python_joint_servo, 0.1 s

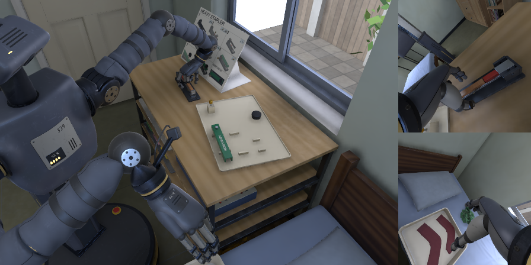R joints 98 18 -68 84 61 -98 59, 610 -37 310, 0 0 -100, 100 0 0, 96, tips 15 -12 123, 21 106 124, 4 106 125, -13 107 122, -28 104 102. L joints -13 112 -70 60 -22 87 -18, 76 711 56, -1 -1 -100, 59 81 -1, 59, tips 15 -10 125, 23 -84 126, 6 -84 125, -10 -40 66, -22 -39 60. Torso joints 604. Base. Camera 806 -273 880, -41 60 -69, 84 54 -3
right.servo_j([1.707, 0.311, -1.194, 1.470, 1.065, -1.707, 1.031])
right.gripper.move(0.096)
right.move_thumb(0.015, -0.012, 0.123)
right.move_index(0.021, 0.106, 0.124)
right.move_middle(0.004, 0.106, 0.125)
right.move_ring(-0.013, 0.107, 0.122)
right.move_little(-0.028, 0.104, 0.102)
left.servo_j([-0.221, 1.958, -1.223, 1.054, -0.381, 1.516, -0.320])
left.gripper.move(0.059)
left.move_thumb(0.015, -0.010, 0.125)
left.move_index(0.023, -0.084, 0.126)
left.move_middle(0.006, -0.084, 0.125)
left.move_ring(-0.010, -0.040, 0.066)
left.move_little(-0.022, -0.039, 0.060)
torso.move(0.604)
base.move(0.000, 0.000, 0.000)

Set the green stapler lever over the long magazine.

left.servo_j([-0.214, 1.991, -1.225, 1.076, -0.376, 1.528, -0.316])
left.move_thumb(0.015, -0.009, 0.125)
left.move_index(0.023, -0.083, 0.126)
left.move_middle(0.006, -0.083, 0.125)
left.move_little(-0.021, -0.039, 0.060)
